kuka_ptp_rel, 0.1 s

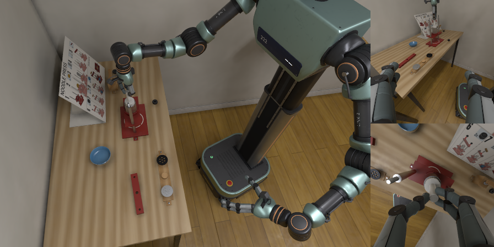R joints 40 10 61 6 -100 74, 617 -332 251, 2 -3 -100, 19 -98 4, 8, tips 0 -12 145, 12 14 147, -12 11 146. L joints -7 43 83 112 -73 -13, 445 302 254, 29 -86 -41, -96 -27 -11, 126, tips 0 75 145, 12 -74 147, -12 -74 147. Torso joints 927. Base. Camera 793 426 1152, -31 -45 -84, -87 50 5

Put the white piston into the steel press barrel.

R: PTP_REL {A1 0.02, A2 -0.06, A3 -0.61, A4 -0.06, A5 0.59, A6 -0.04}
R: GRIP(0.0)
